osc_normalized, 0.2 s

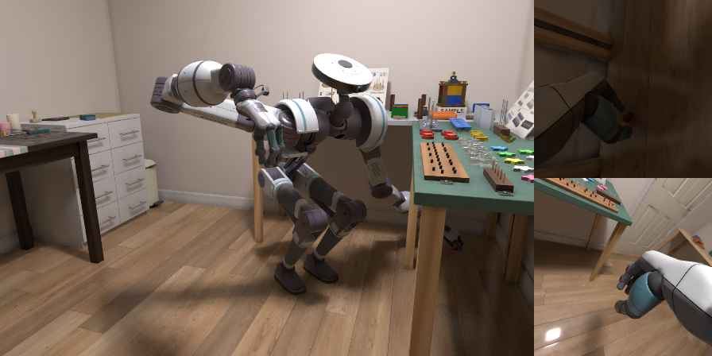R 548 -519 804, 0 0 -100, 100 8 0, 24, tips 21 36 153, 34 80 154, 9 80 154. L 201 957 27, 5 60 -80, -100 8 0, 21, tips 21 -29 153, 23 -87 155, 9 -54 93. Base. Camera 1460 -1027 1032, -84 47 -26, 49 87 -2

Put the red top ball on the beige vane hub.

[0.000, 0.000, 0.000, 0.000, 0.000, 0.000, 0.58, 0.000, 0.000, 0.000, 0.000, 0.000, 0.000, 0.000, 0.000, 0.000, 0.001, 0.001, -0.009, 0.000, 0.000, 0.000, 0.64, 0.000, 0.000, 0.000, 0.000, 0.000, 0.000, 0.000, 0.000, 0.000, 0.000, 0.000, 0.000]
